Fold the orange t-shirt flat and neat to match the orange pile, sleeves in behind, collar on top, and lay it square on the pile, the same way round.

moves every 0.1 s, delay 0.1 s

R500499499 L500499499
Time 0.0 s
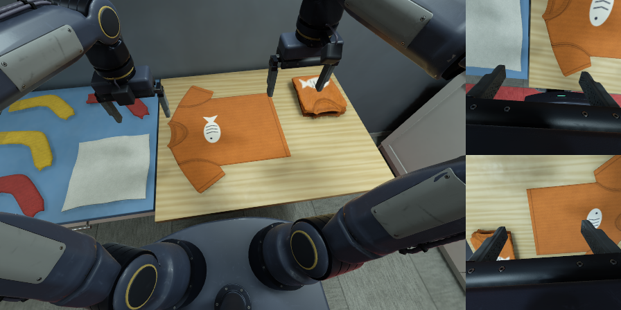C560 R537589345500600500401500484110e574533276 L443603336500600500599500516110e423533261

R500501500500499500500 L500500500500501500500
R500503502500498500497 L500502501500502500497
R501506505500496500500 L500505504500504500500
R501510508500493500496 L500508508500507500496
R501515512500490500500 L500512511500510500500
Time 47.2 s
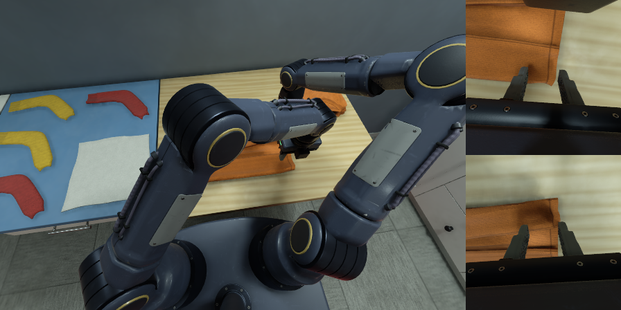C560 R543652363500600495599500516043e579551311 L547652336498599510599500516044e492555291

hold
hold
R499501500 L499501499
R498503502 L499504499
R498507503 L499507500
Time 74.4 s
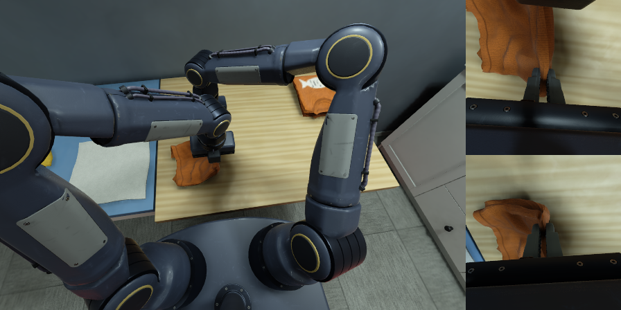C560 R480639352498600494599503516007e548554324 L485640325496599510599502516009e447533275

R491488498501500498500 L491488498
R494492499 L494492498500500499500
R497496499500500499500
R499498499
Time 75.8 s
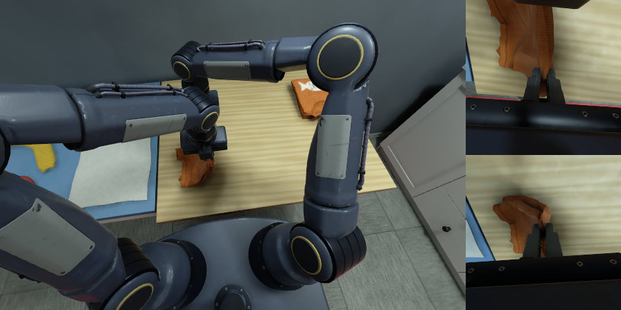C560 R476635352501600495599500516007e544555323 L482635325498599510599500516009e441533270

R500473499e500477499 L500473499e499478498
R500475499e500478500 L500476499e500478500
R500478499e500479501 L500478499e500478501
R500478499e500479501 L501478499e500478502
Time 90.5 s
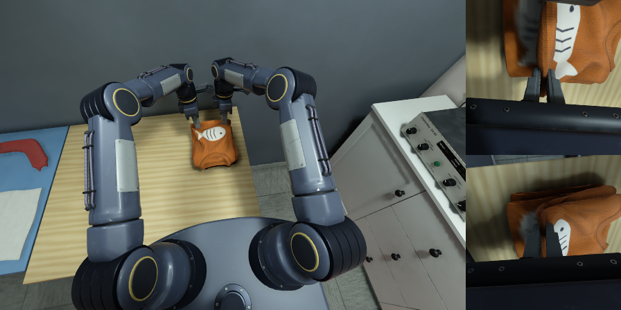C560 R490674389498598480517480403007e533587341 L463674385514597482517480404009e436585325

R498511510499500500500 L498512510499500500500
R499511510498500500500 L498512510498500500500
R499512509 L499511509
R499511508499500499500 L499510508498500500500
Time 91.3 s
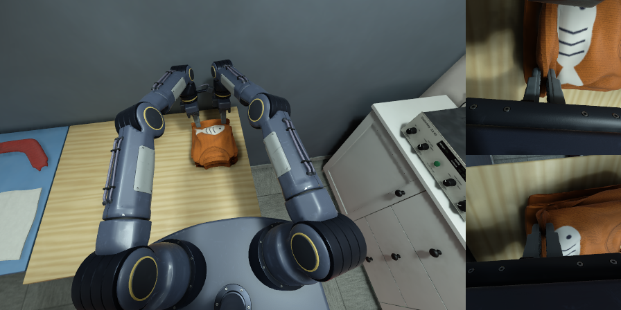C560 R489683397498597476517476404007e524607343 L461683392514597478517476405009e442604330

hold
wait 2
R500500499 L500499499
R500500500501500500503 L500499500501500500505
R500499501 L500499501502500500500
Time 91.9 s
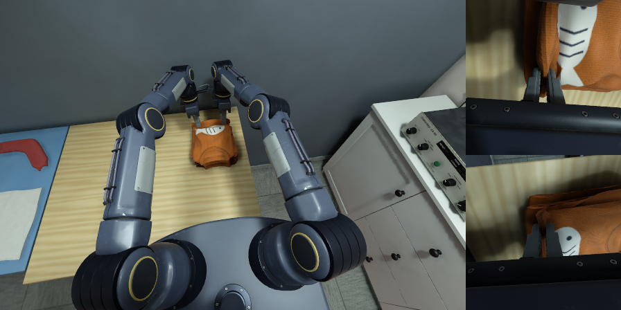C560 R489683397498597476517476404007e524607343 L461683392514597478518476405009e442604330

R500498502502500500515 L499499502502500500513
R500498503503500500500 L499498503503500500500
R500498504504500501520 L499498504504500501518
R500497504505500501500 L499497504505500501500
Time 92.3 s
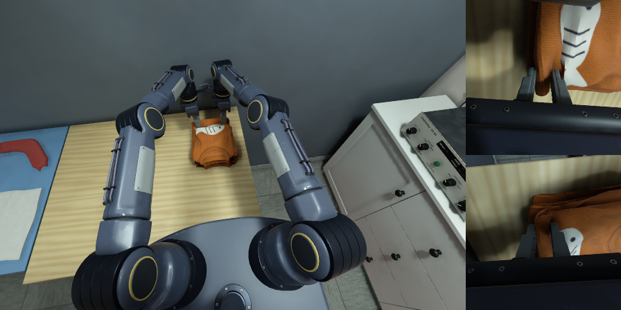C560 R489683399498597478517478404022e524607343 L461683394514597481518478404022e442604330

R499497504505500501510 L500498504504500501511
R499497506506500501500 L499497506505500501500
R499498506506500501510 L499498507506500501510
R500497506506500501500 L499497506506500501500
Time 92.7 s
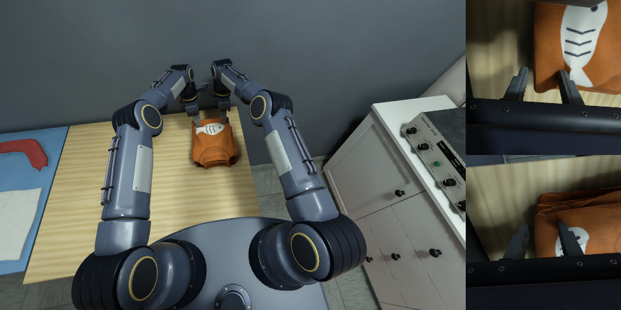C560 R488682401497599485518485403044e525603343 L461682396513598487518485403045e442601330

R499497504505500501500 L500497503505500501500
R500496502505501501500 L500495502505500500500
R500493500504501500500 L500493500504500500500
R501489498503500500500 L499489499503500500500
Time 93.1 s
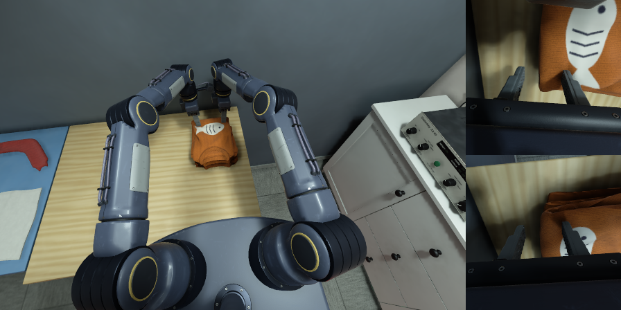C560 R488682404496600491518492402054e527599343 L460682399512599494518492402055e440596329

R500485498503499500504 L500485498503500501503
R501481497503500501500 L500482497503500501500
R501480494502500501505 L501480494502500500504
R501479491 L501479491502500500500
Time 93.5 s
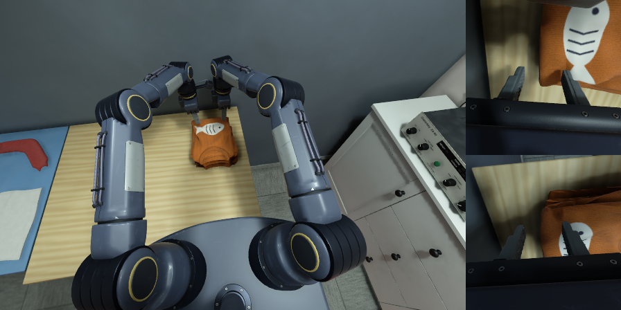C560 R488676403495600497517497402054e530591342 L460676398511599499518497402055e439590327

R501478489501500500505 L502477489
R502477488502500500500 L502478488
R502480488 L502481488501500500500
R502485491 L501486491
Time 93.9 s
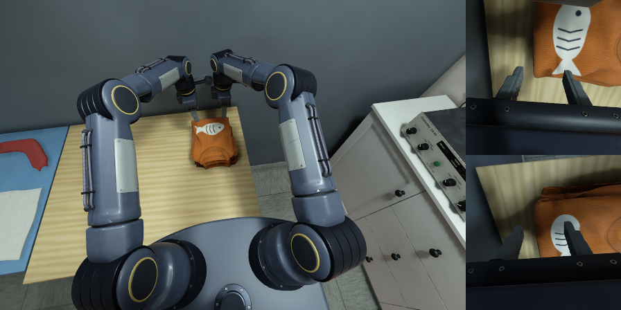C560 R488667400495600499517500402059e533581339 L461667395511599501518499402059e436580323

R501491494 L501490494
R501495497 L501495497
hold
L500499499
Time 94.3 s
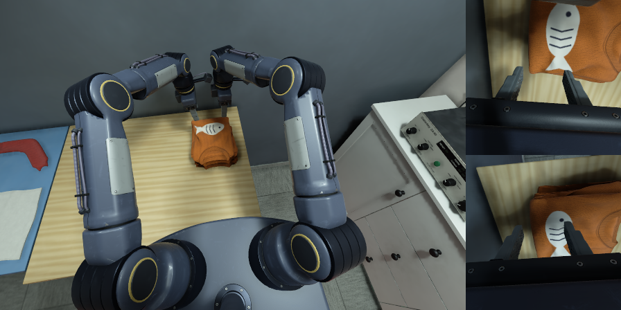C560 R489663398495600499517500402059e534577338 L461663393511599502518500402059e435575321

hold
R500500498
R501500495 L500500496
R501501491 L501501493500500500497
R503502485 L502503488
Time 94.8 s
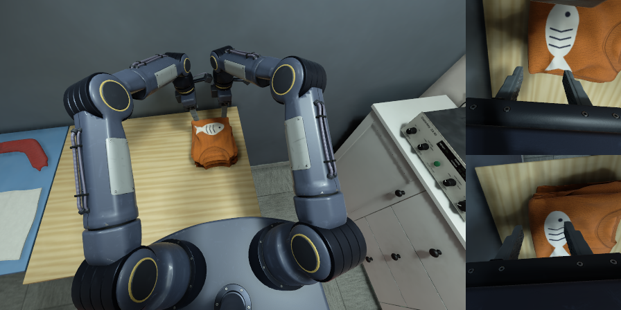C560 R489663397495600499517500402059e535576337 L461664392511599502518500402059e435575321

R503505479500500501503 L503504484
R504506474 L504506480501501500497
R504507472500500501500 L504507479
R504508472500500501500 L503508480500500500497
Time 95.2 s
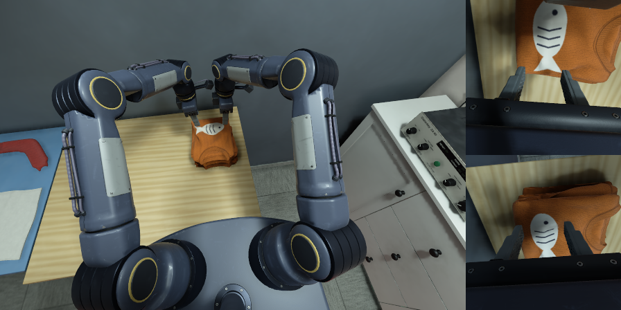C560 R490666388494600499517500402059e538571335 L463666386511599502517500402053e434571319

R504509473500500501504 L503508481
R504509476500500501500 L503509482500500499497
R503508480 L503509484
R502509483500500501500 L502509487500500499497
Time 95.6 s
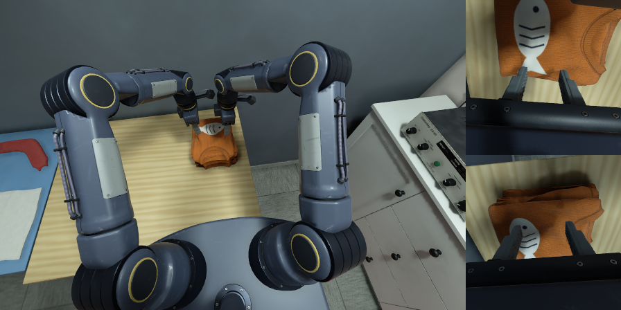C560 R492670378492600499517501402063e541566332 L464670378511599502517500402047e433568317

R501510487 L502510490
R502511491499501501500 L501510494500500500497
R501511494 L501511496
R501512496 L501513497500500500497
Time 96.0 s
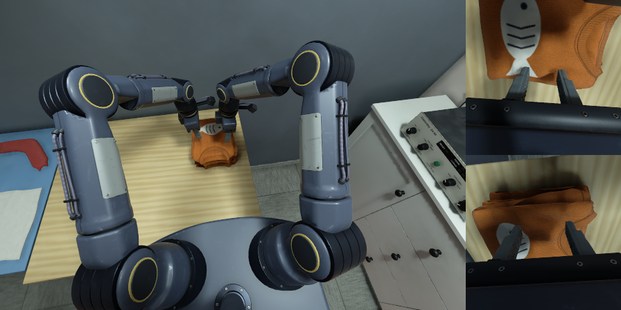C560 R492673374491600499517500401063e542565332 L465673375512599502518500402041e432568317

R500513497 L500514497
R500515497 L500514498500500500497
R500514497 L500513498
R501512497 L500512498500500500497
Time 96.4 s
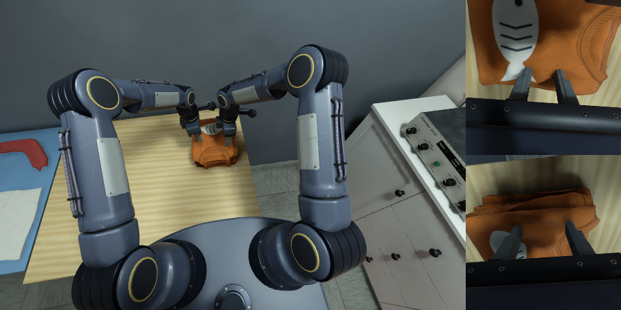C560 R492680373491600498516500401063e541568334 L465680375512599502517500402035e433571318

R501509498 L499509498
R500505499 L499505499500500500497
R501502499 L498502499
R502500499 L498501499
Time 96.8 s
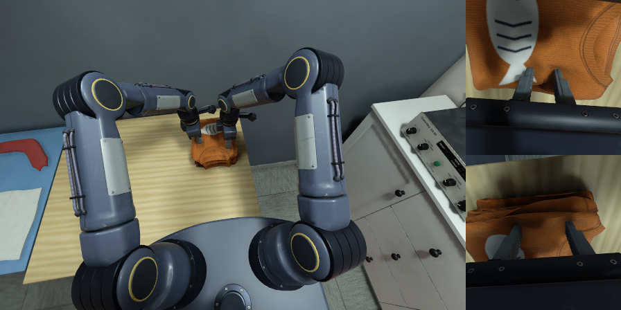C560 R493683373491600498516500401063e540570335 L465683374512599502517500402029e433573320

R503500499 L496500498
R504500500 L495500498
R505500500 L495500498
R505499500 L496500498
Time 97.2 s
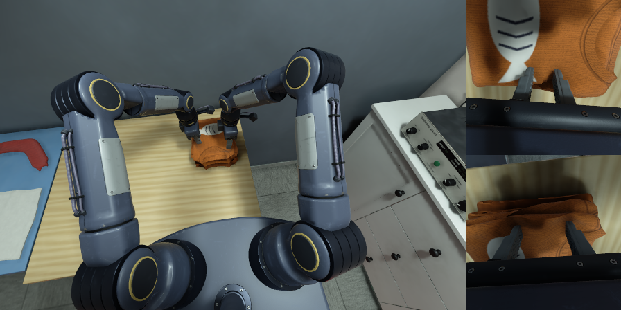C560 R494684373491600498516500401063e540570335 L463684374512599502517500402029e432573319

R504499500 L496499498
R503499500 L496498498
R503497499 L497497499
R502493499 L498494498
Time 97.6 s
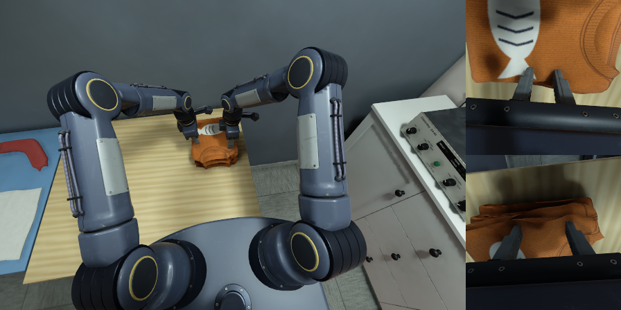C560 R495683373491600498516500401063e542570335 L461683374512599502517500402029e431573319

R502489499 L499489498501500500503
R502485498 L500485497
R502482498 L500482498
R501479498 L500479497
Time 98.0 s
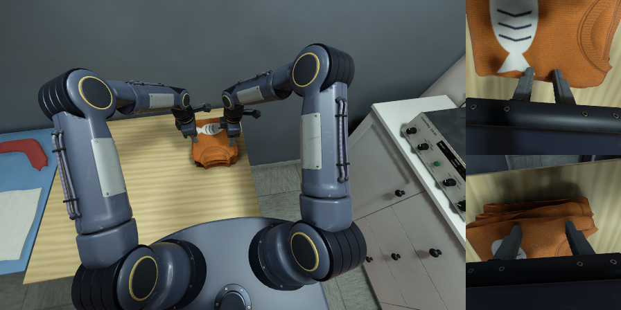C560 R496679373491600499516500401063e543568334 L461679373512599503517501402029e430570317

R501477498 L500477498500500500503
R501479498 L500478497
R501480499 L500480498
R501486499 L500485498
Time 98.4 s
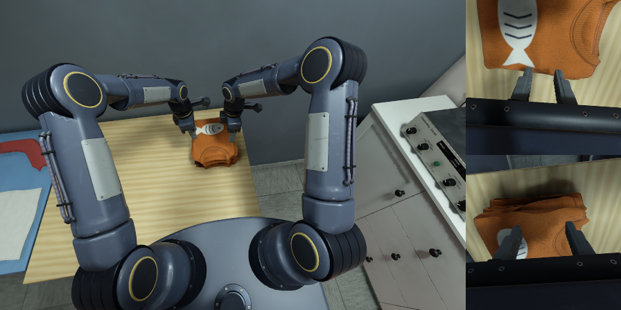C560 R497670372491600499516500401063e545563331 L461670373512599503517501402032e429565314

R500490499 L500490499
hold
R500497499 L500498499
hold
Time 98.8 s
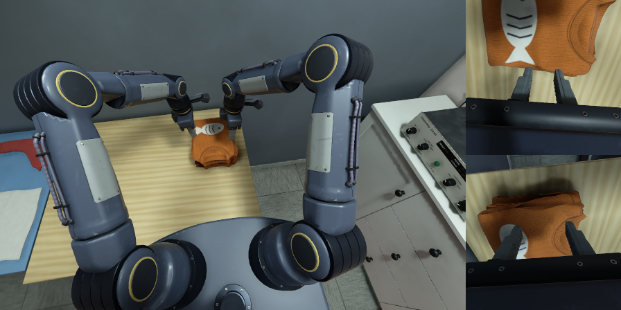C560 R497667372491600498516500401063e546561329 L461667373512599503517500402032e429563312

hold
R502497498500500500503 L499496497500500500503
R504493497500500500509 L497493495500500500514
R507488495501500499500 L494487492500500501500
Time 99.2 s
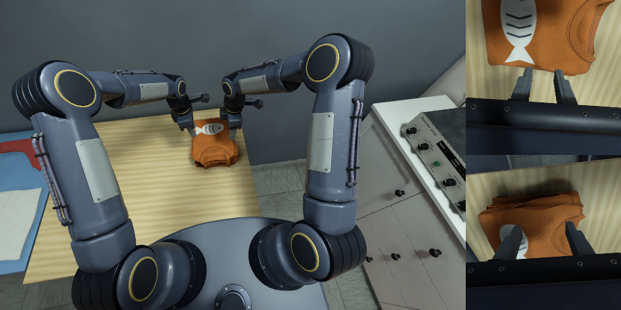C560 R497666372491600498516500401065e546560329 L460666372512599503517500402032e429562312

R510483492501500499507 L492482488499500502529
R513479490500500499500 L490477484
R515477489500500499508 L489475481500500502528
R516477487500500498500 L487476480500500502500
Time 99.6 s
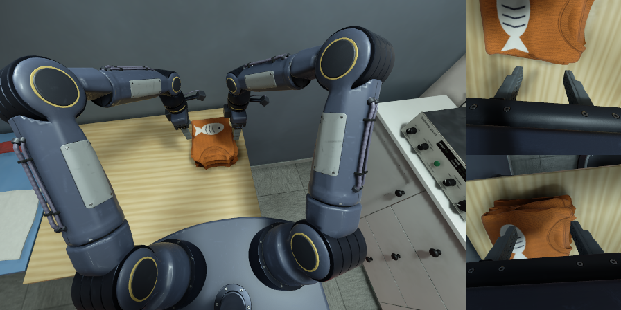C560 R502659369492600499516500401085e550555324 L457659367510599502517500402068e427557307

R518478486500500498506 L487477478499500503510
R518480485 L486480477
R518482485500500499504 L487482476499500502507
R519482484500500498500 L487483475500500502500
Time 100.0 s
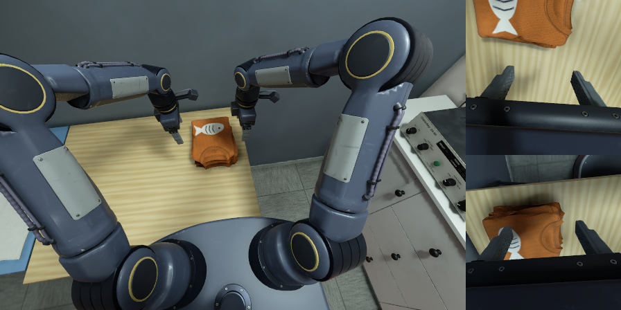C560 R509651364494600499516500401097e555548317 L451650358507600501518500402091e424549297

R520483483500500498505 L487483474500500503506
R521484482500500498500 L486484472
R521485481500500498504 L486485471499500502506
R520487480 L487487471499500502500
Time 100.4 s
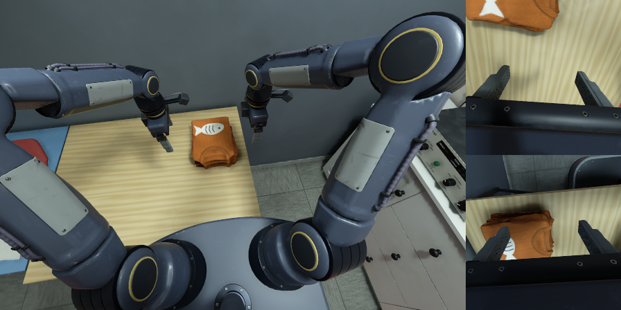C560 R517644358497600500516500401106e561543309 L446644348504600501518501402103e422542286

R521487480500500498503 L487488470499500502505
R519490481 L489491472499500502500
R516492484 L490493475
R512495488500500499500 L492496482
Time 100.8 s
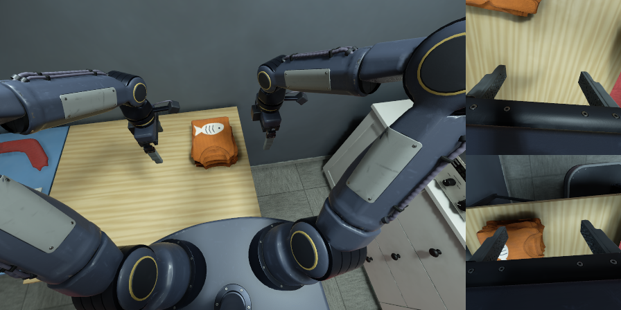C560 R525639350499600500517500401109e566538299 L441639336501600500517500402109e420538275

R508496492 L495497488500500501500
R504498495
L500499497
hold
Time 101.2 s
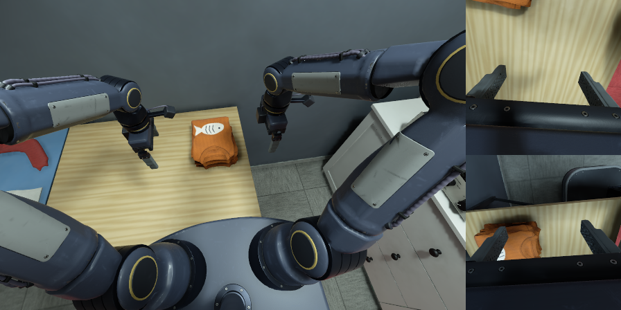C560 R528638348499600500516500401109e568537295 L439638332500600500517500402109e419536270

hold
hold
hold
hold
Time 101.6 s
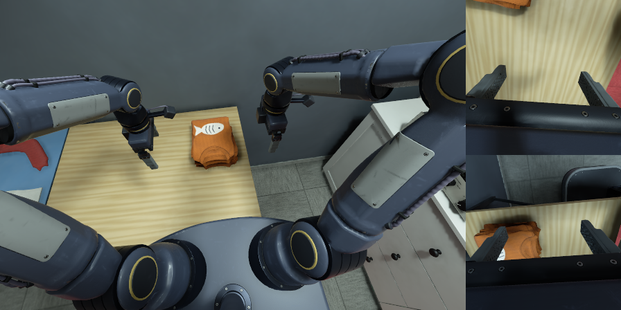C560 R528638348500600500516500401109e568537295 L439638332500600500517500402109e419536270

hold
hold
hold
hold
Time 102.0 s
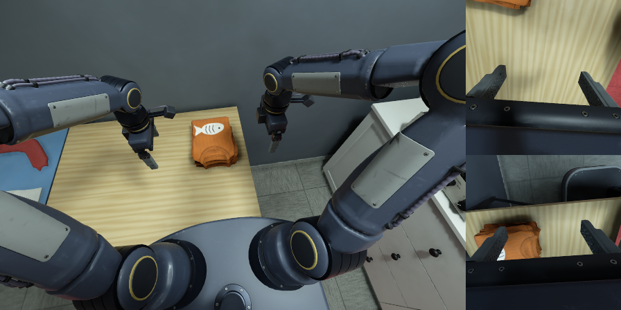C560 R528638348500600500516500401109e568537295 L439638332500600500517500402109e419536270

done
